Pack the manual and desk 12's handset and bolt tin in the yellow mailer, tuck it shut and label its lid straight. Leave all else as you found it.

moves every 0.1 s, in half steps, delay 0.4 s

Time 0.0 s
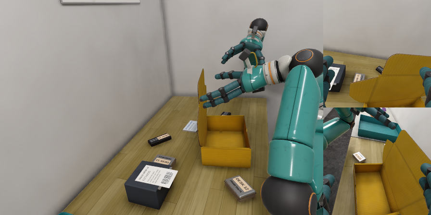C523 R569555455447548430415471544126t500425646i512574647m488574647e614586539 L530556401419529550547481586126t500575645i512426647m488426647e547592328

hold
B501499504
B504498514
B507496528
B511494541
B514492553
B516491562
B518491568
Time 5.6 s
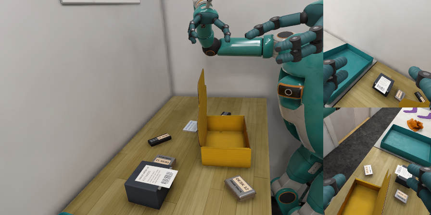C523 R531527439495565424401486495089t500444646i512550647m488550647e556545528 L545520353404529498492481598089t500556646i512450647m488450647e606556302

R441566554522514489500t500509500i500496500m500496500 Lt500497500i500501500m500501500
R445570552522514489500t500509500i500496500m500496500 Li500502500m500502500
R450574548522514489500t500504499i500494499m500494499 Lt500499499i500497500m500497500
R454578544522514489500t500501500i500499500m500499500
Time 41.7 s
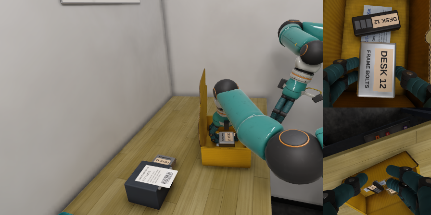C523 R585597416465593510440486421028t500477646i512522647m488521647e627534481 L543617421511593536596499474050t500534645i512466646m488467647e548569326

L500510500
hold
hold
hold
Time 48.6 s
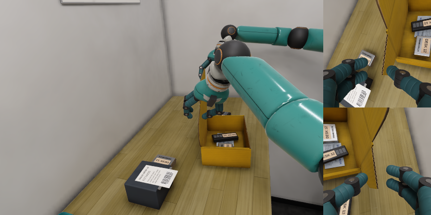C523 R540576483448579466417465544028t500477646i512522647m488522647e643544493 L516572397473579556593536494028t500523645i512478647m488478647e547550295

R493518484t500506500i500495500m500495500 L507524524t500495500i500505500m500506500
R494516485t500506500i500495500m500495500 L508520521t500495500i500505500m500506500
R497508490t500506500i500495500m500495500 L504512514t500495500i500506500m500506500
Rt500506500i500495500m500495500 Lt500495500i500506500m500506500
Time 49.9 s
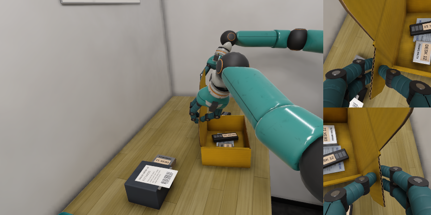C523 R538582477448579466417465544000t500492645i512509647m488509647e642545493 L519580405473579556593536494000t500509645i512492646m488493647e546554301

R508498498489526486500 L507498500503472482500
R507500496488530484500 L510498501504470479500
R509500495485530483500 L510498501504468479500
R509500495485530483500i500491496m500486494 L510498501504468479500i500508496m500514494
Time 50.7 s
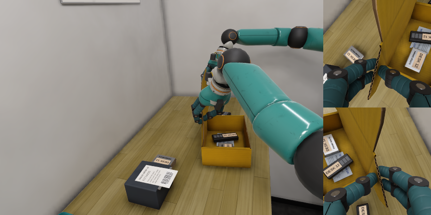C523 R540582476452582470429483568000t500493645i512507646m488510647e643542493 L521580405473582550596518522000t500509645i512495646m488492647e545553304

R513502487486534488500 L519500505506466483500
R514504485484534489500t500515493i500493497m500484493 L519500505506466483500
R514506485485534490500 L520502507507466484500
R514506485486534492500 L522502506508466486500
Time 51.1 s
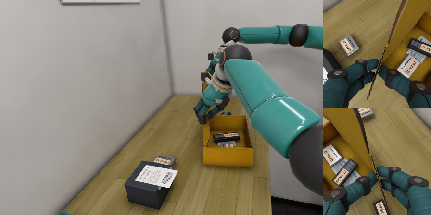C523 R542582475454585474446497584000t500493645i512506645m488510647e644539493 L524580405474585546590503544000t500509645i512496645m488491647e545553307

R516508484486534492500 L522504506509466488500
R518510483486534492500 L522506506509466488500
R518512483484534493500 L525506506511464487500
R518514483484534496500 L525508506512464488500i500505498m500516493
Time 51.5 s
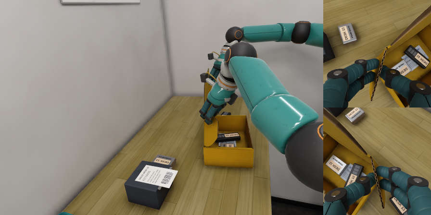C523 R545582472454586477470509595000t500493645i512506645m488510646e647537494 L528581405473586543575491566000t500509645i512496645m488492647e545553309

R520516483485534498500 L525510506513466490500
R522520482483534499500e528492509 L529514506515468494500
R525528480484530505500t500516492i500495499 L533520504517470497500t500485493i500504500
R530534480486526511500 L536528502518474503500
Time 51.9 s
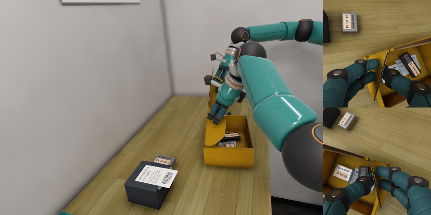C523 R549583469452586480496520598000t500493646i512506645m488510647e651536495 L532582406470586541554479582000t500509645i512496644m488492647e545555311

R532542483491514520500 L537534499517484513500
R530548484498502524500 L536540497515498521500
R528552488504492526500 L532544495508510525500
R521554492509486527500t500517491i500496500 L526544496503516528500t500484491i500503500
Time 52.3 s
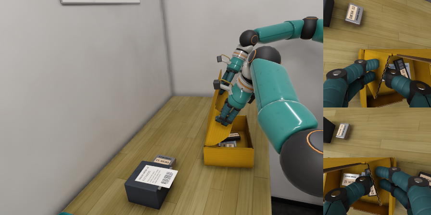C523 R554586466444581484518531593000t500492646i512506644m488510647e659535498 L538585406461581543532468589000t500509645i512496644m488491647e545560311

R515550494513482522500 L520540498500518528500
R512542493513484518500 L515534498500516523500e505516485
R508528493508490509500 L511520498500512512500
L505510501499506503500
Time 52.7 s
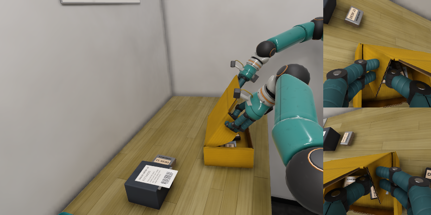C523 R560592464428568485512534593000t500492646i512506644m488510647e671539500 L544591405447569550538466586000t500510645i512496644m488492647e547567308

hold
hold
Ri500496501m500484492 Lt500487494i500502501m500512494
Lt500496498i500501500m500504498
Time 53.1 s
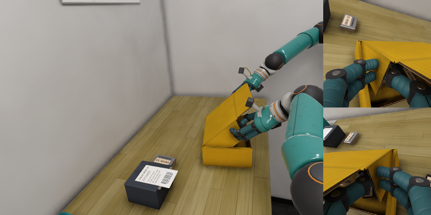C523 R563597463422560484501527596000t500492646i512507644m488510647e674542501 L547596404441560554549472583000t500510645i512495644m488492647e547569306

Lt500501500i500499500m500499500
Lt500502500i500498500m500498500
Lt500503500i500496501m500497500
Lt500504500i500495501m500497500
Lt500509500i500487502m500490499
Ri500497501m500483491 Li500484503m500492499
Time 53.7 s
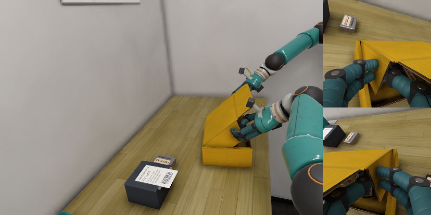C523 R563598463422560484501527596000t500492646i512507644m488510647e675542501 L547596404441560555549473583003t500512646i512494644m488490648e547569306

Li500488502
Li500496501
Li500501500
Ri500498502 L497500499
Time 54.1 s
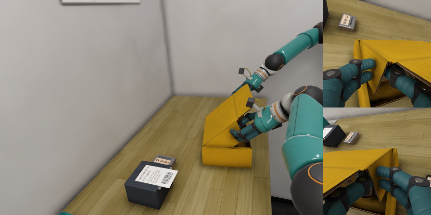C523 R563598463422560484501527596000t500492646i512506644m488510647e674543501 L547597405442560555550472582019t500519646i512483646m488482647e547569306

L501500497499500498500
L515500494501506490500
L532502488506512483500
L545502482507516477500
L543500479508516474500
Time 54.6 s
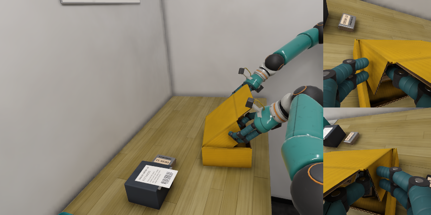C523 R563598463422560484501527596000t500492646i512506645m488510647e674543501 L547597405443561555550473582024t500521646i512480646m488480647e547569306

L515490466503512477500
L478482451496504486500
L442472453493500488500
Rt500518490i500499501m500482490 L417470466492498486500
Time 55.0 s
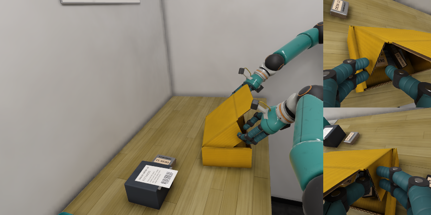C523 R563598463422560484501527596000t500492646i512506645m488510647e674543501 L556597401459566563552461576024t500521646i512480646m488480647e549568297

L406464483492498486500
L409464503490498487500
L437472542490498487500
L468484579490496487500
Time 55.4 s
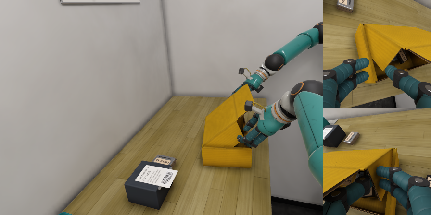C523 R563598463422560484501527596000t500492646i512506645m488510647e674543501 L546591392467572561549458577024t500521646i512480646m488480647e552558283

L491492598490496487500e469496621
L505496602490496487500
L513500600488496488500
L515502600490496487500
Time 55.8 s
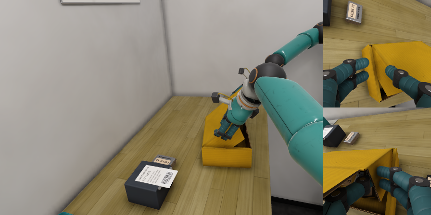C523 R562598463422560484501527596000t500492646i512507644m488510647e674543501 L532585400474579555543459580024t500521646i512480646m488480647e548554294

L519510598491496489500
L521516590491496489500
L518520566493498492500
L515522540495498496500
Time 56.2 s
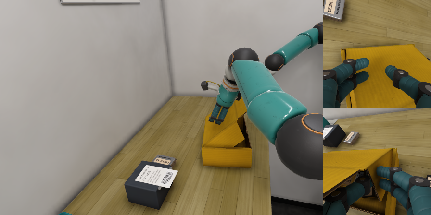C523 R562598463422560484501527596000t500492646i512507644m488510647e674543501 L535584422481586548537461584024t500521646i512480646m488480647e545553321

L507514516
L502506503
Rm500481490
hold
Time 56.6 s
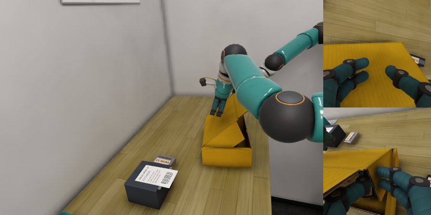C523 R562598463422560484501527596000t500492646i512507644m488510647e674543501 L539588437486589542533464587024t500521646i512480646m488480647e548553339

hold
L498500501
R500500500500500500500
hold
hold
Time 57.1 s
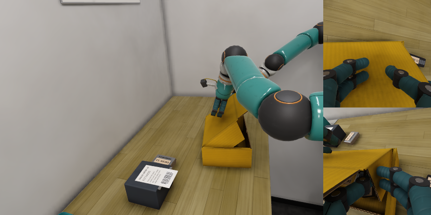C523 R562598463422560484501527596000t500492646i512507644m488510647e674543501 L540589437485589543533464587024t500521646i512480646m488480647e548553339

R500506500
R500500500500500500500
hold
hold
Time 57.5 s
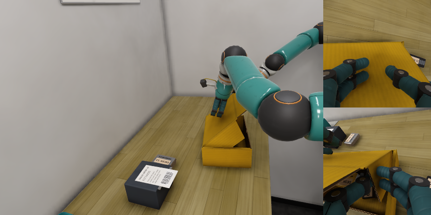C523 R562597463421559484501527596000t500492646i512506644m488510647e675543501 L539589437486589543533464587024t500521646i512480646m488480647e548553339

hold
hold
Rt500510495m500490495 L503508498t500495500i500504500m500506500
Rt500501500i500499500m500499500 L508514498
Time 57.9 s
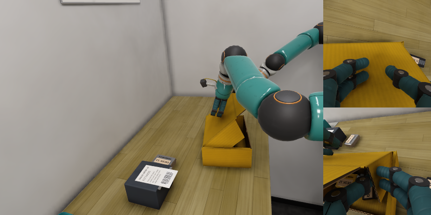C523 R562596463420558485501526597000t500492646i512506645m488509647e675543501 L539589437485589543533464587024t500521646i512480646m488480647e548553339

Rt500499500i500502500m500502500 Lt500495500i500504500m500506500
R503506498498498497500t500498500i500504501m500503500 Lt500495500i500504500m500506500
R515510494493490488500t500497499i500505501m500504500 L503502501t500495500i500504500m500506500
R528514493488484484500t500491499i500510502m500507500e510464497 Lt500495500i500504500m500506500
R535508493486484485500t500489499i500515501m500508499e517472497 Lt500495500i500504500m500506500
R539504495486484485500t500492500i500512501 Lt500495500i500504500m500506500
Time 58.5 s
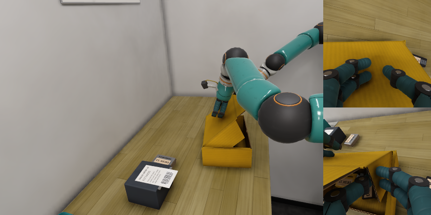C523 R563597463421559484501527596002t500490647i512507644m488511647e675543501 L540590437485589543533464587014t500516646i512484646m488485647e548554339

R543494493486484488500i500504501m500503500 Lt500495500i500505500
R551480493488488491500 Lt500496500i500505500
R554462493492492495500 Li500505500
R545436497496494498500 Lt500498499i500501500m500502499
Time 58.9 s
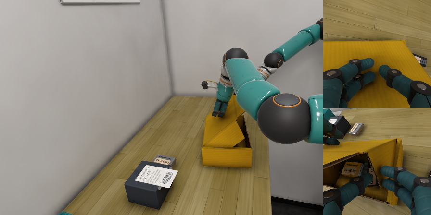C523 R569599462430565471494535594020t500481645i512519646m488518647e678538501 L540591437486589543533464587002t500510646i512488646m488492647e548554339

R528416497 Lt500494498i500503499m500505498
R518406494 Lt500491495i500505497m500508496
R509410480497498499500 Lt500489494i500508496m500510495
R501424458 L500502500t500495498i500503499m500505498
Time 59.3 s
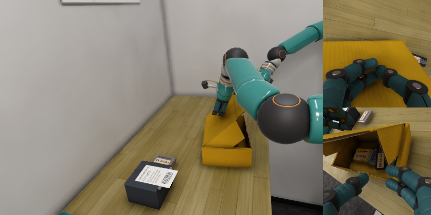C523 R580593460436566462490542590024t500479646i512520647m488520647e689534499 L540591437485589543533464587000t500506646i512494647m488495647e548554339

R488444437498498501500 Lt500499500i500500501m500502499
R478464420498498501500 Li500499500
R470480411497498499500 Lt500499500
R467490410497498499500 Lt500499499m500502499
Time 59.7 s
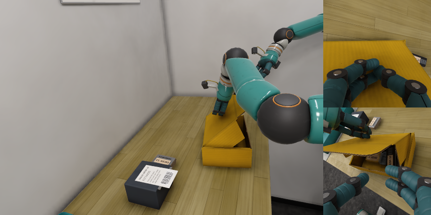C523 R583573457436566460488543589024t500479646i512520647m488520647e693529497 L540591437485589543533464587000t500503644i512495645m488497646e548554339

R467498422 Lt500498499i500501500
R471506447
R477510474498500501500 Lm500503499
R488508491
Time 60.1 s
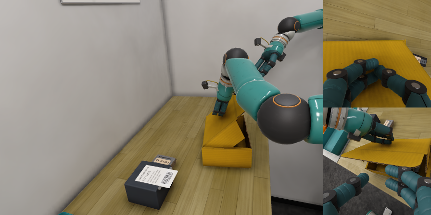C523 R578566440437565458487544589024t500479646i512520647m488520647e679529499 L540591437485589542533464587000t500504645i512494646m488496646e548554339

hold
hold
Lm500502499
hold
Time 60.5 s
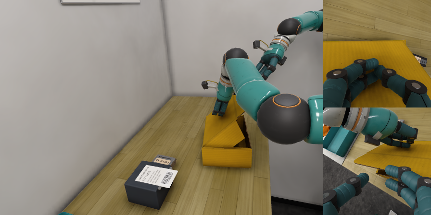C523 R572567429437565457487545588024t500479646i512520647m488520647e670529498 L540591437485589542533464587000t500504645i512494646m488496647e548554339

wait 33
R496506500t500506500i500495500m500495500
R492512502
R490516503t500506500i500495500m500494500
R490516503t500506500i500494500m500494500
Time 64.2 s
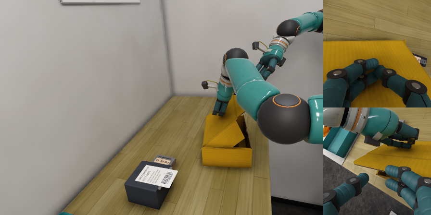C523 R572567429437565457487545588024t500479646i512520647m488520647e670530498 L540591437486589543533464587000t500504645i512494646m488496647e548554339

R492516502t500505500i500495500m500494500
R493516504t500506500i500494500m500494500
R495518503499500503500t500506500i500494500m500494500
R498520501501500506500t500505500i500494500m500494500e505500501 L498502501
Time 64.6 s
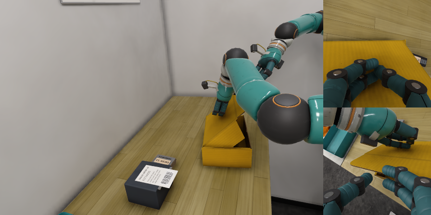C523 R570570430437565457487545588011t500486646i512514647m488514647e668531499 L540591437485589543533464587000t500504645i512494646m488496647e548554339

R507522500502500508500t500501499i500499499m500498499 L481512504503500498500
R513522499503500510500t500505497i500496498m500496498 L466524509508502498500
R512524497502500508500t500506497 L447540513510504497500
R506516499 L437546516512504497500
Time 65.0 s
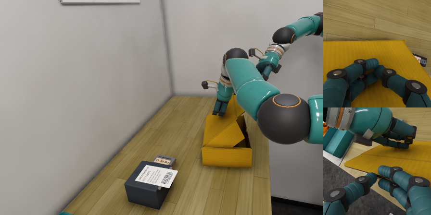C523 R569574430436563457485545588000t500492646i512508647m488507647e668532499 L540591437486589542533464587000t500504645i512494646m488496647e548554339

R504520500501500502500 L437556516514504496500
R504522500502500503500 L444562512514504496500
R504520500 L458552508512502497500
R503516501501502502500 L475538505509502499500
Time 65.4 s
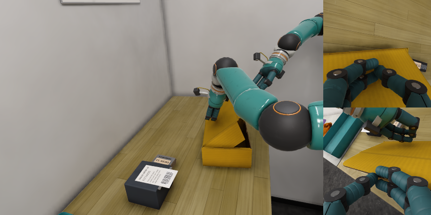C523 R572577430432560458482542589000t500493645i512506646m488504646e671533499 L530598440489586549534457584000t500504645i512494646m488496647e548560338

R503526501501502502500 L494530501507502500500
R501542502501500502500 L506526499504500500500
R491552505 L508520498502500499500
R479560508500502500500 Lt500498499
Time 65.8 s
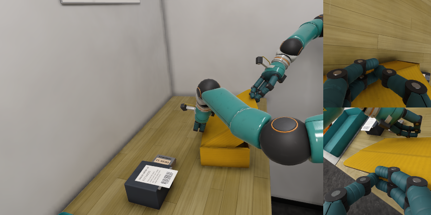C523 R573581429431559458482541589000t500494645i512505646m488504646e672535500 L521609442492582557535449579000t500504645i512494646m488496647e550567338

R467560510
R464554510501502497500 L510516501
R467540510500502496500e467518496 Lt500498499
R468530509500502496500t500505498i500501501m500498499e469508495
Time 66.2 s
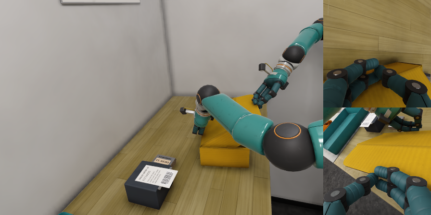C523 R574590429430558458480541589000t500493645i512503645m488504646e671541501 L521610442492580559535447577000t500505645i512494646m488498646e550569337

R481516507t500506498m500497499 Lm500499500
R495502503501500497500i500499500m500496499
R506486499498500492500t500507497i500498499m500496498 Lm500498500
R511478496496500486500t500508496i500497499m500495498 L507512500
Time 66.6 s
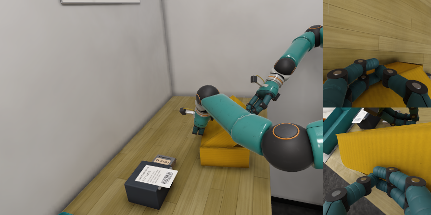C523 R568599431431559458482542589000t500495645i512502644m488504646e665546500 L521610442492581559535447577000t500505645i512494646m488499646e550569337

R515472494496500481500t500509496i500496499m500494498 L505502501497498499500
R514470492496500481500t500503499i500501501m500499500 L508486502493498500500
R509480495497500488500t500501500m500499500 L524462497483496503500
R503492498t500502499 L539442495478492506500t500499499m500501500
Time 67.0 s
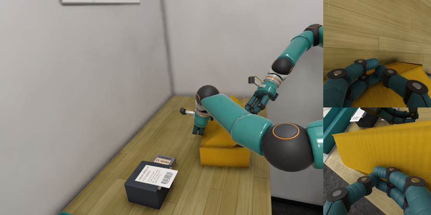C523 R569598430435562457484544588000t500496645i512502645m488503645e664542500 L521610442492581559535447577000t500505645i512494646m488499645e550569337

L540448493479492508500
L533474492484496505500
L526496494
R497504499 L523510496497498499500
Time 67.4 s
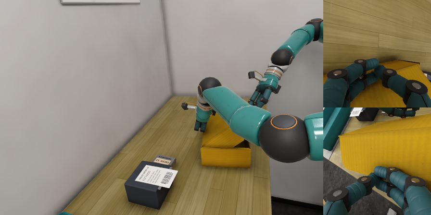C523 R571594429440567456489547588000t500495645i512504646m488504646e664538499 L525603441489586549534457584000t500504645i512494646m488496646e549562340

R496514500501500502500 L514512496
R490524503500500504500 Lt500498499
R484530505500500504500 L507510500499502498500t500498499
R480530505501500506500
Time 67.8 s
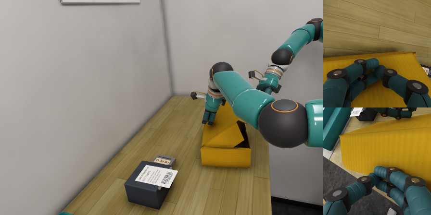C523 R571594429440567456489547588000t500495645i512503646m488504646e664538499 L531601440485589543532463587000t500505645i512494646m488497646e549559341

R478524506 L507508500
R475516505500500504500
L506508499
R492502502
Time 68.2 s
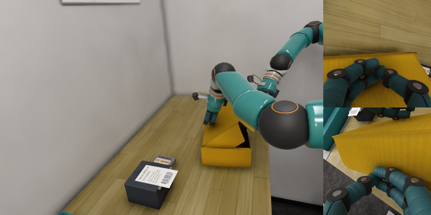C523 R569599430438566457487546588000t500495645i512502645m488504646e662542499 L532601439485589543532464587000t500505645i512494646m488497645e549559341

R496500500
Ri500502501 Lt500499499
L507508500
R497508499499502494500 L511510498499502498500
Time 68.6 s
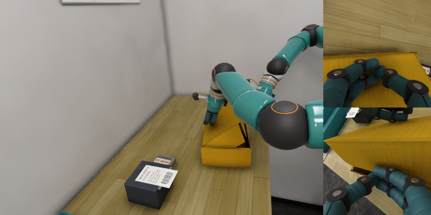C523 R566601431437564457486545588000t500495645i512502645m488504646e661544499 L532601439485589543532463587000t500505645i512494646m488498645e549559341

R496516498496502486500 L515514498499504498500
R499520498495502480500e477490493 L517516497
R503518498494502478500t500502499 L517518497m500498501
R509510499496500481500 L515520498
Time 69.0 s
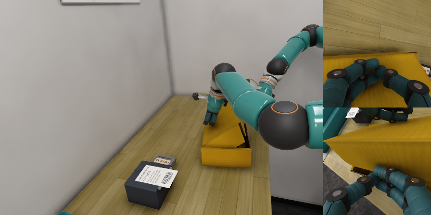C523 R566602430438565457487546588000t500495645i512502645m488504646e660544499 L532601439485589543533463587000t500505644i512494646m488498645e549559340

R514502501498500489500 L515524498
R516492504498500497500 L515528498
R520488507 L513532499t500498499
R518486508 L513532499
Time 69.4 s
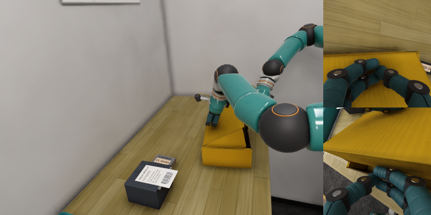C523 R568606430448572455496551586000t500495645i512503645m488504646e657543498 L534603439485589543533463587000t500506644i512495646m488499644e549560340

R516488504t500503499 L512530500t500498499m500495502
R511492503i500499500
R504496500 L504510500
Ri500499500 L503510498t500499499
